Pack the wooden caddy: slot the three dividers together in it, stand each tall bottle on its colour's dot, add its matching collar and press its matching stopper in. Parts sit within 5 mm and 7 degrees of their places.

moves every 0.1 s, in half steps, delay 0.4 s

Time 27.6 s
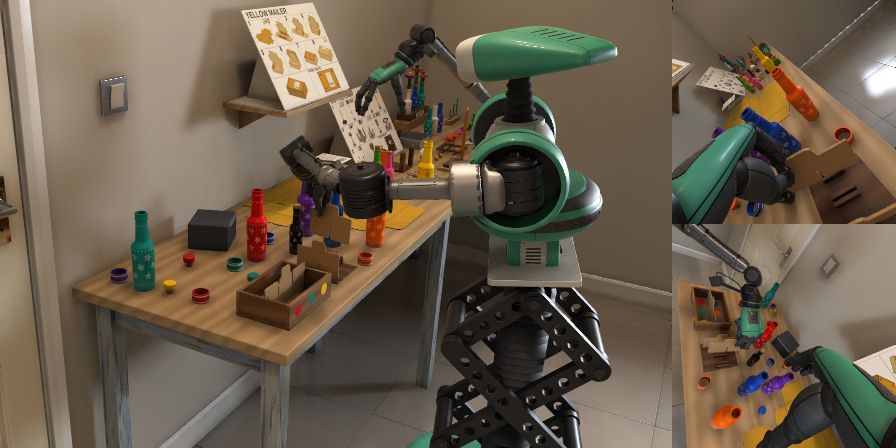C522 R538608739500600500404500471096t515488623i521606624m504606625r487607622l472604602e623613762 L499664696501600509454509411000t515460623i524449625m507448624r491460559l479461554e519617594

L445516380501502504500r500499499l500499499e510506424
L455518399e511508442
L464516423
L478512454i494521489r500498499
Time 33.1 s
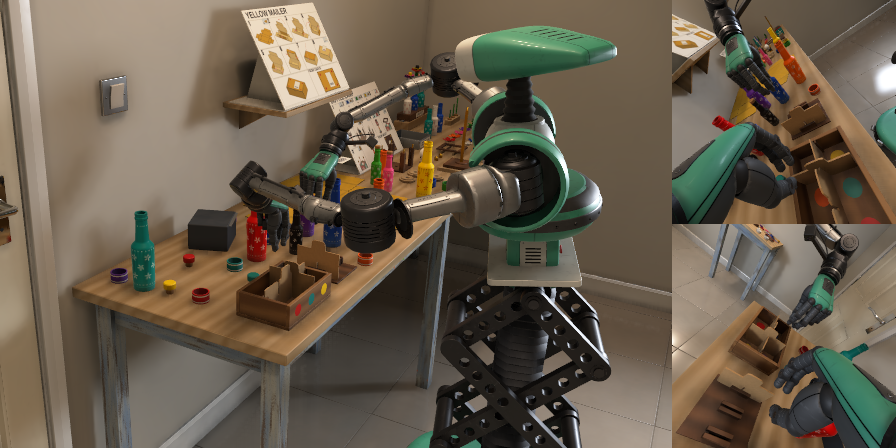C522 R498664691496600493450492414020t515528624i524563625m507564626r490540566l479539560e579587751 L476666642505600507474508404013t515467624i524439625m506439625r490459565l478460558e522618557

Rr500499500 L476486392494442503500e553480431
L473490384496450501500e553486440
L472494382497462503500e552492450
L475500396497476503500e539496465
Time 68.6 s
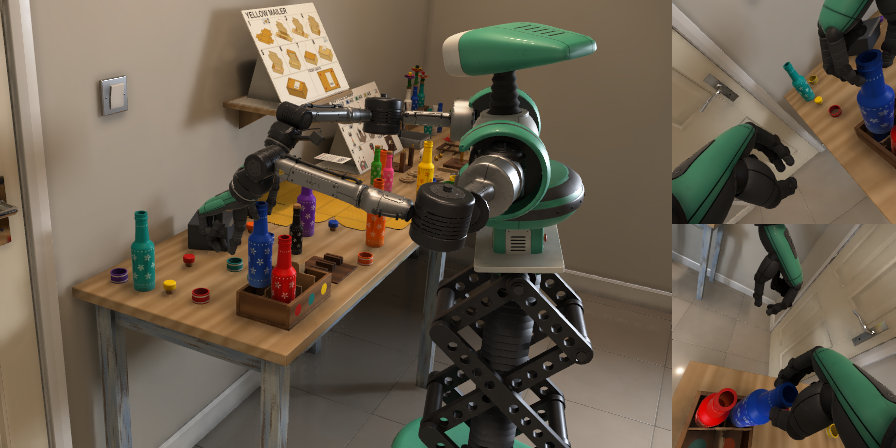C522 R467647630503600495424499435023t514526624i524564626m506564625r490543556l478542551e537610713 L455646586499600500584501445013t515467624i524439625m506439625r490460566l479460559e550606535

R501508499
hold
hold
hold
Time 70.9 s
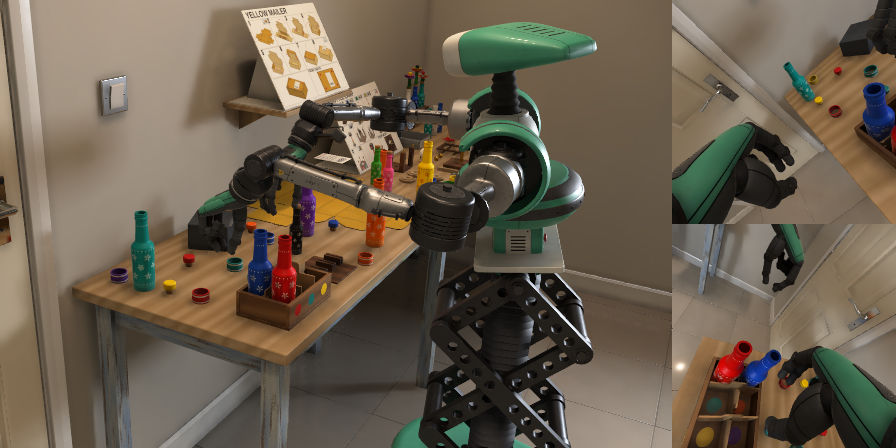C522 R483645653501600496423498436050t515514624i524579625m506580625r490541565l478539559e547610744 L455646586499600500584501445013t515467624i524439625m506439625r490460566l479460559e550607535

R578506617501504499500
R578506617501504499500
R579508618501504499500
R580508617
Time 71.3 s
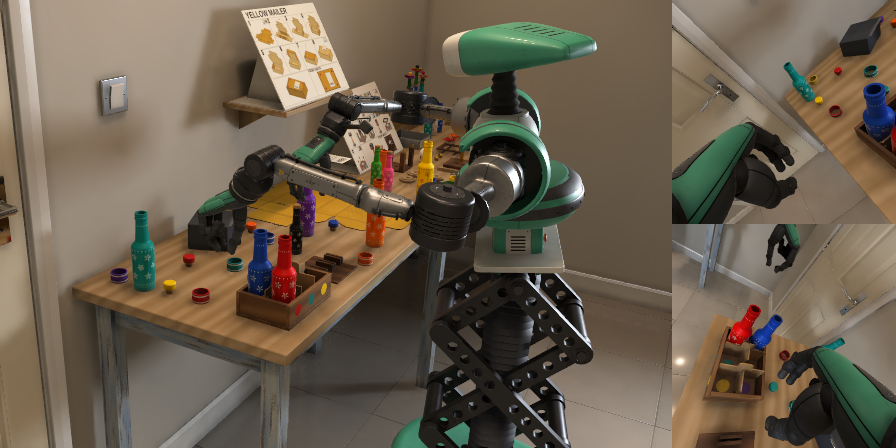C522 R498645676500600497422498438050t515514624i524579625m506580625r490540566l478539559e566611765 L455645586499600500584501445013t515467624i524439625m506439625r490460566l479460559e550607535

R578508617501502499500
R576508616501502499500
R576510616501502499500
R575510611
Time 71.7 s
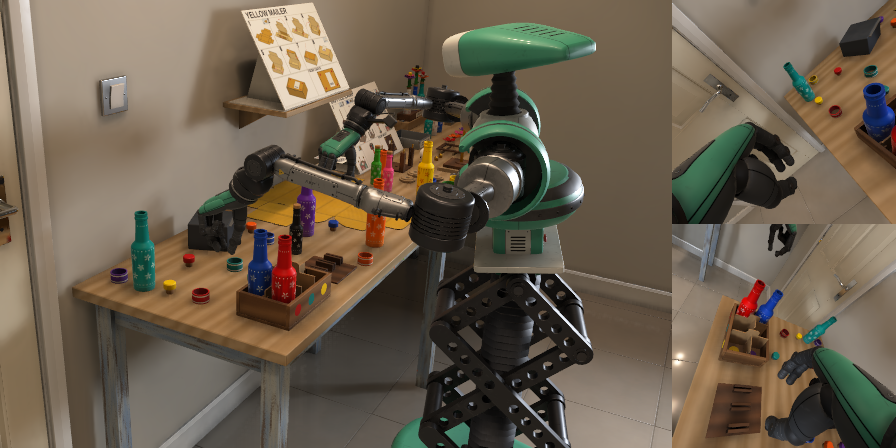C522 R514646700499600498420498440050t515514624i524579625m506580625r490540566l478539559e594610778 L455645586499600500584501445013t515467624i524439625m506439625r490460566l479460559e550607535

R569510606e629476472
R555510583
R537506559500500500500
R519504531
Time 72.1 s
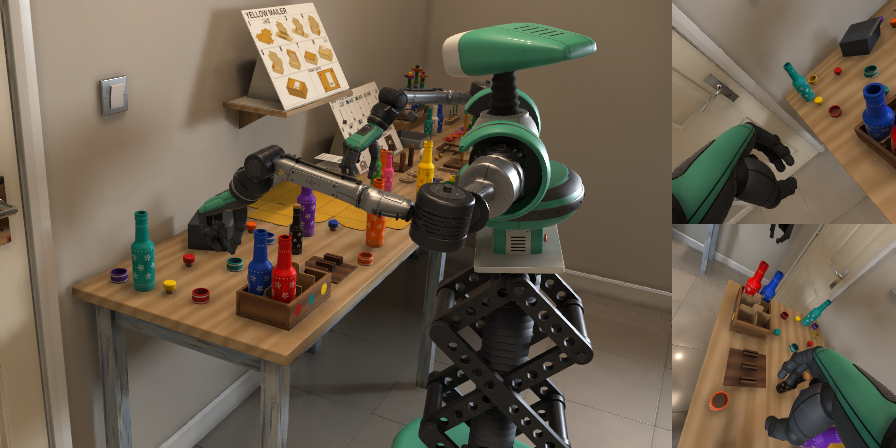C522 R529648723499600499419499441050t515514624i524579625m506580625r490540566l478539559e625604778 L455645586499600500584501445013t515467624i524439625m506439625r490460566l479460559e550607535

hold
hold
R500500500
hold
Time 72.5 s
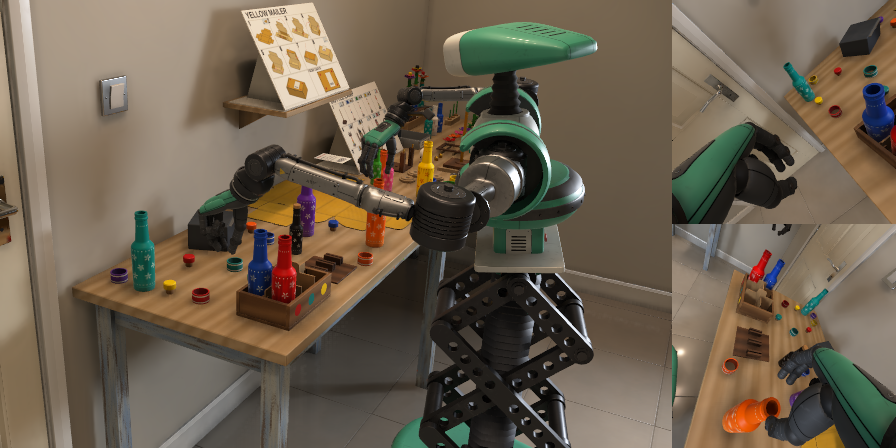C522 R539650738498600500419498442050t515514624i524579625m506580625r490540566l478539559e639602773 L455645586499600500584501445013t515467624i524439625m506439625r490460566l479460559e550606535

R500508500t500505500i500495500m500495500
R499524499
R497538500t500505500i500495500m500495500
R497548500t500504500i500496500m500495500
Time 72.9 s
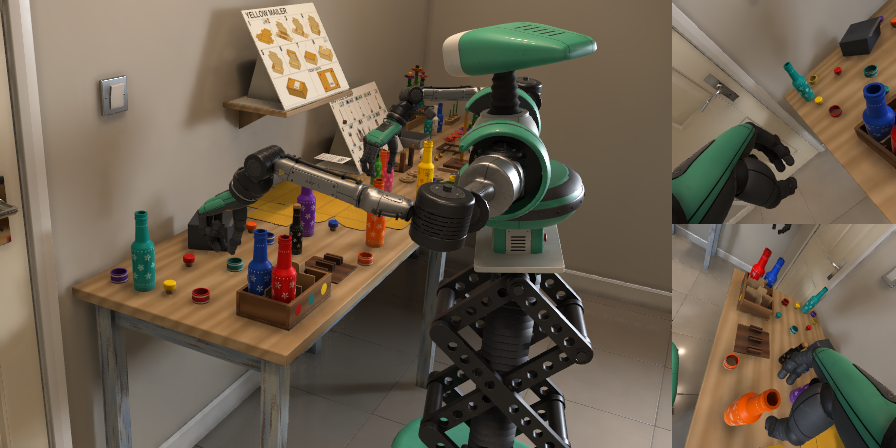C522 R539650739499600500419499442050t515514624i524579625m506580625r490540566l478539559e639602773 L455645586499600500584501445013t515467624i524439625m506439625r490460566l479460559e550606535

R500544500t500504500i500496500m500495500
R500534500t500504500i500496500m500495500
R500518500t500504500i500496500m500495500
Rt500505500i500496500m500495500
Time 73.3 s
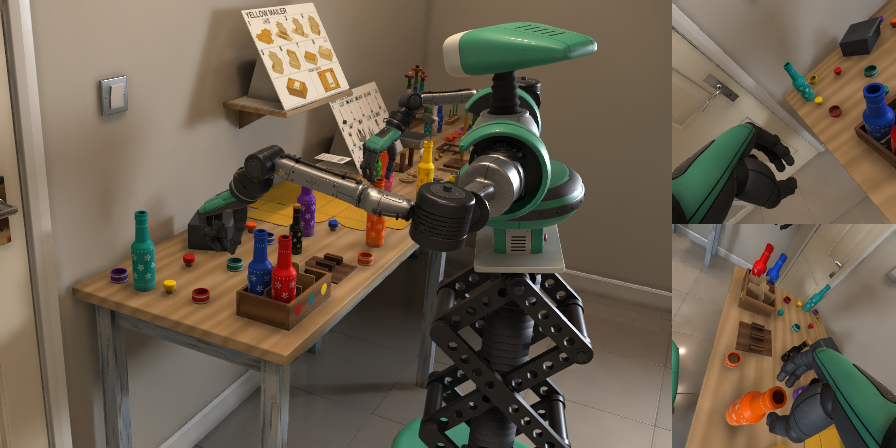C522 R539657739499600500419499442039t515520624i524573625m506574625r490540566l478539559e638601773 L455645586499600500584501445013t515467624i524439625m506439625r490460566l479460559e550606535

Rt500505500i500496500m500495500
Rt500505500i500496500m500495500
Rt500501500i500501500m500499500
Rt501510497i499497499m500496498r500500499l501500499
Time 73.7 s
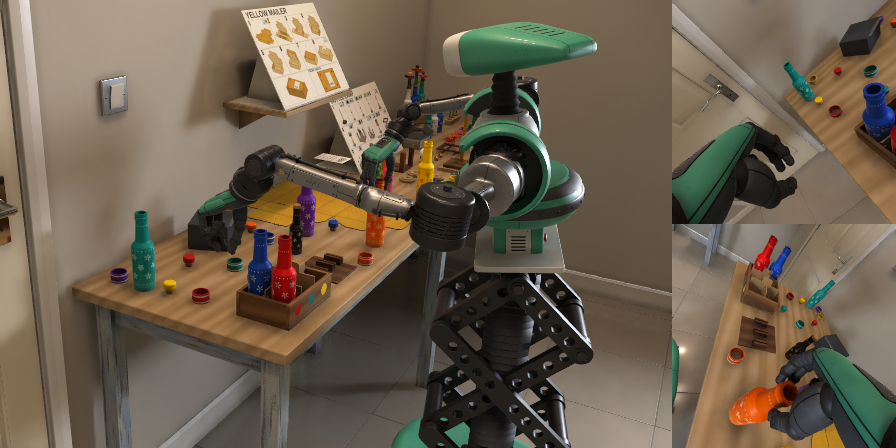C522 R539661739499600500419499442028t515525625i524568625m506567625r490540566l478539559e638601774 L455645586499600500584501445013t515467624i524439625m506439625r490460566l479460559e550606535

Rt501518494i499493498m500492496r500500497l501500497
Rt502524492i498489497m500489495
Rt502522493r500500497
R501496499i498489497m499488495r500500497l501500498
R499480496l501501498
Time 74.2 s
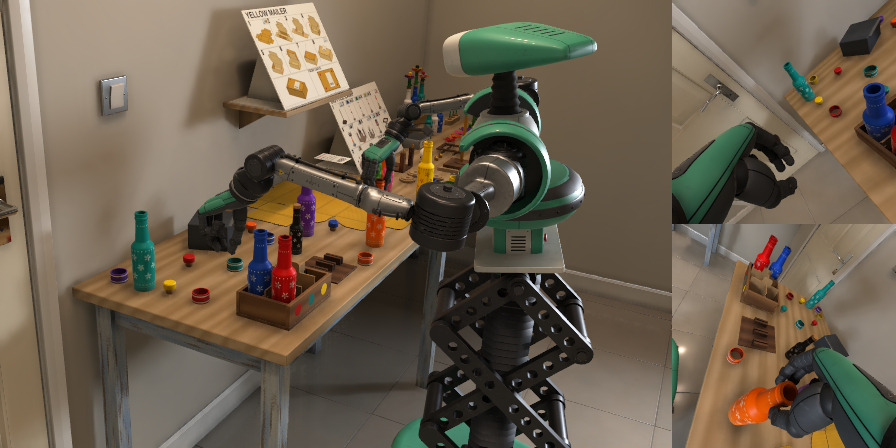C522 R539661739499600500419499442024t515527624i524567625m506566625r490540565l479539558e638601774 L455645586499600500584501445013t515467624i524439625m506439625r490460566l479460559e550606535

R493460490i499489497r500500497l500501498
R478446469500502500500t501522493m500489496r500501497l500500498
R463444444
R449450424500502500500r500501497l500501498
R442458414500504500500
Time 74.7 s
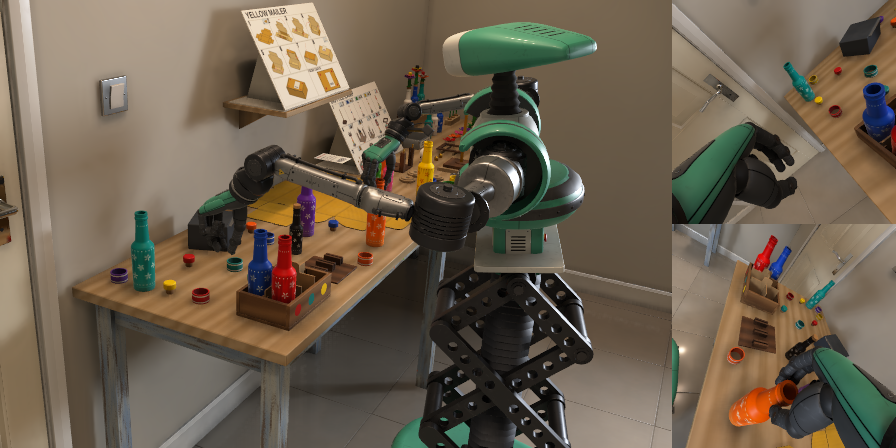C522 R538659738499600500419499442023t516528624i523567625m505565625r490540561l479540555e638601774 L455645586499600500584501445013t515467624i524439625m506439625r490460566l479460559e550606535

R439464411500506500500
R438466410500508500500r500501499l500501499
R439468409500508500500
R439470409499510501500e371508486
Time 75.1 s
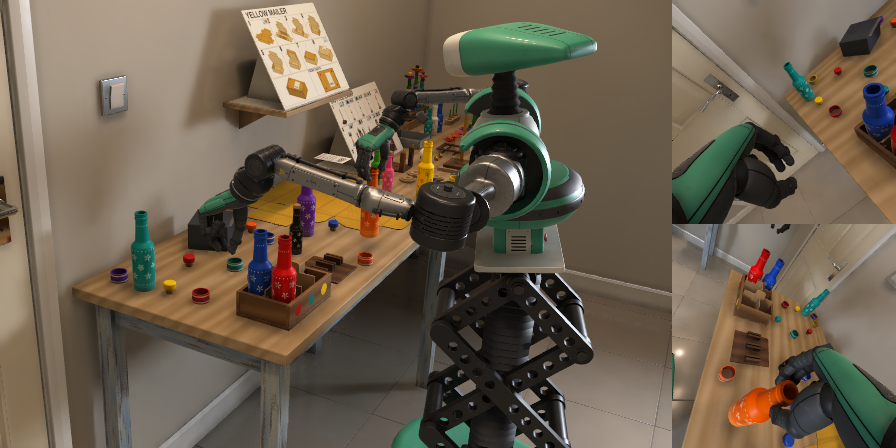C522 R531649727499600500418499443023t515528624i524566625m506565625r490541558l478541553e622604778 L455645586499600500584501445013t515467624i524439625m506439625r490460566l479460559e550606535

R439474409499510501500r499501499
R439474409501512501500
R440476407500512500500
R440476407499512501500
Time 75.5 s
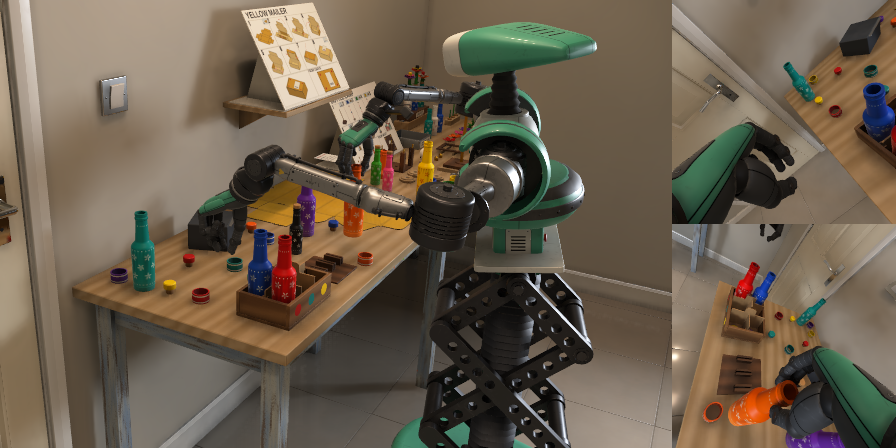C522 R518643708500600499415500447023t515528624i524566625m506565625r490542556l478542551e596608778 L455645586499600500584501445013t515467624i524439625m506439625r490460566l479460559e550606535

R440476407499512501500e396484434
R439476409500512503500e405480428
R439478409500510503500e413480422
R439480409499508501500e422484417
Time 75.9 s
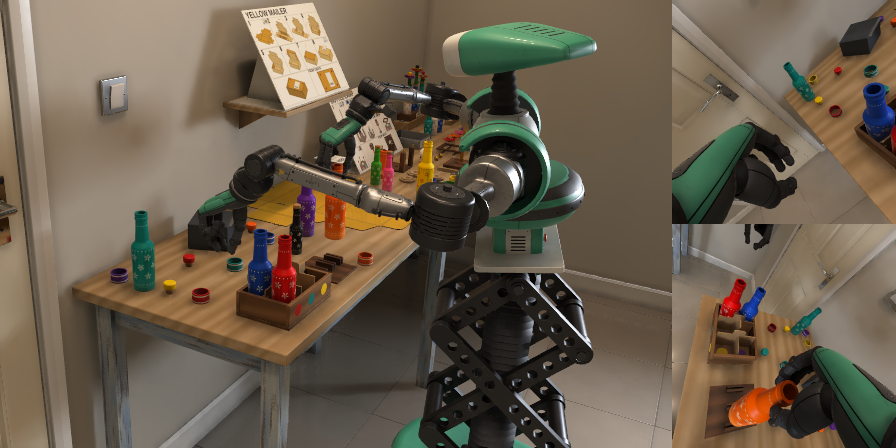C522 R506638690501600498411500454023t515528624i524566625m506565625r489542556l478542551e571608769 L455645586499600500584501445013t515467624i524439625m506439625r490460566l479460559e550606535

R439478409500506500500e429480410
R440478410500504500500e439480409
R440480410500504503500e448482406
R443482413e457484407
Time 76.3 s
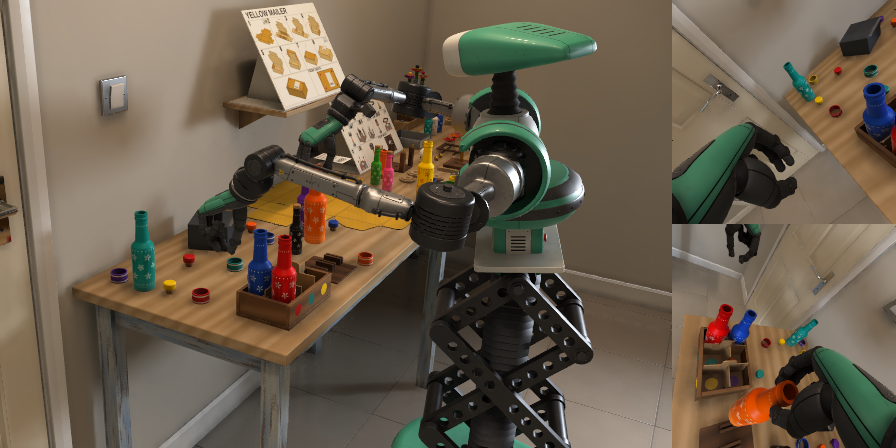C522 R494634671501600498408500460023t515528624i524566625m506565625r489542556l478542551e553604753 L455646586499600500584501445013t515467624i524439625m506439625r490460566l479460559e550606535

R451484427e469484419
R465488447499502501500
R481494474
R493496493499500501500
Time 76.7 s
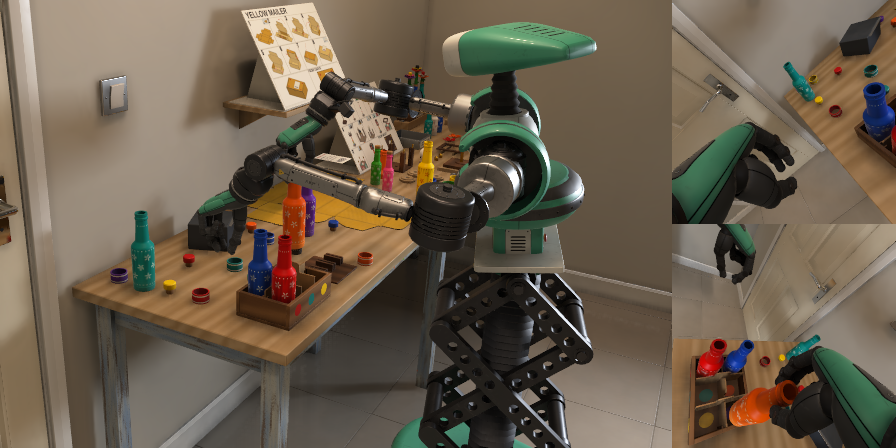C522 R481630653501600498407500463023t515528624i524566625m506565625r489542556l478542551e542600734 L455645586499600500584501445013t515467624i524439625m506439625r490460566l479460559e550606535

hold
hold
hold
R500516500
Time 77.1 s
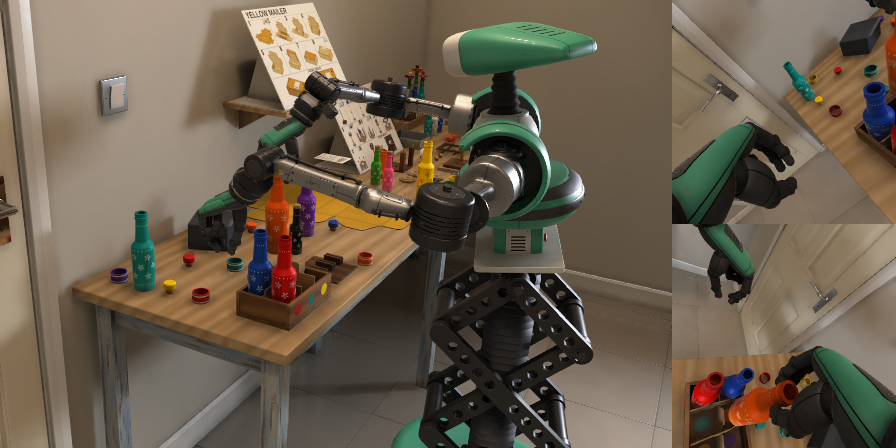C522 R475628643501600498407500465023t515528624i524566625m506565625r489542556l478542551e539599725 L455646586499600500584501445013t515467624i524439625m506439625r490460566l479460559e550606535

R500534503499500501500
R500550503
R500554503
R500566500
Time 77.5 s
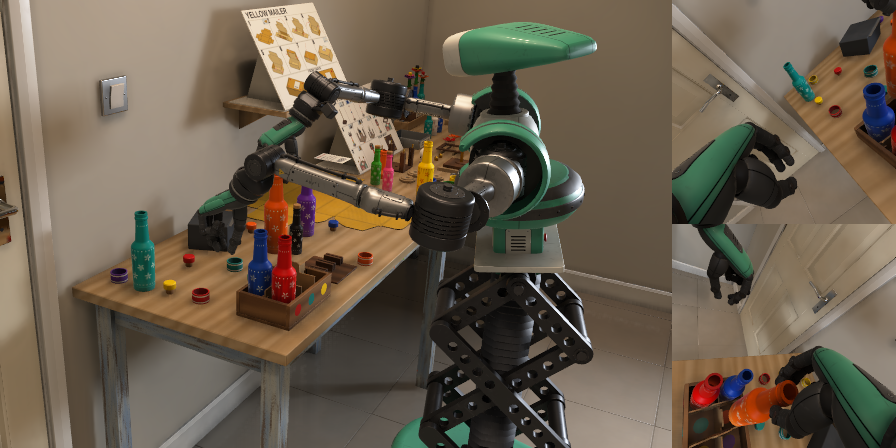C522 R475628643501600497407499464023t515528624i524566625m506565625r489542556l478542551e539599726 L455645586499600500584501445013t515467624i524439625m506439625r490460566l479460559e550606535

R501576499
R501582499e501532504
R503580500
R501566501
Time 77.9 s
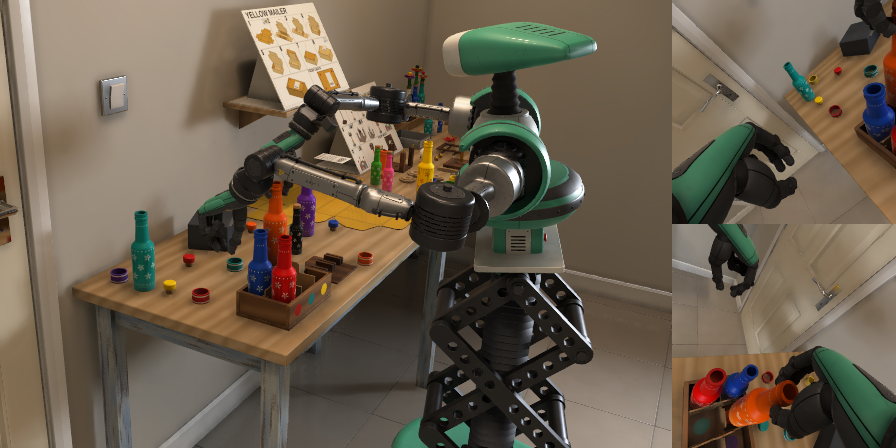C522 R475639644500600497407499464023t515528624i524566625m506565625r489542556l478542551e539605727 L455645586499600500584501445013t515467624i524439625m506439625r490460566l479460559e550606535

R501550501
R500524500
hold
hold
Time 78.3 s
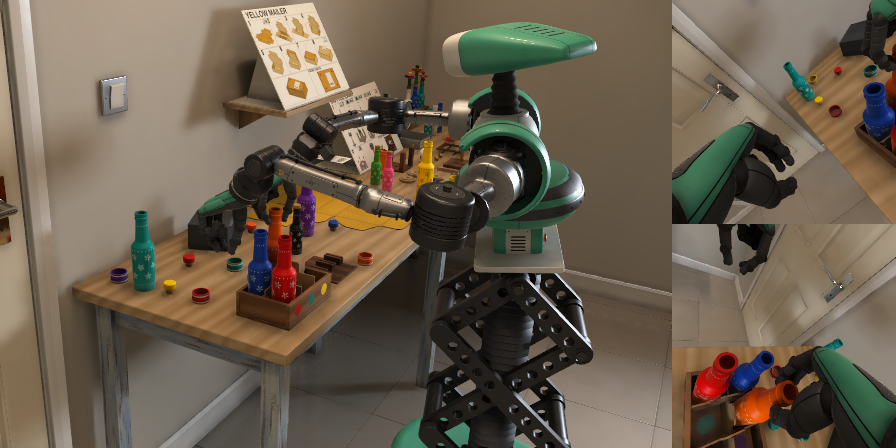C522 R475655643500600497407499464023t515528624i524566625m506565625r489542556l478542551e540612728 L455646586499600500584501445013t515467624i524439625m506439625r490460566l479460559e550606535

hold
hold
Rt501511498i499495499m500494498
R500500500t501500500i500499500m500499500
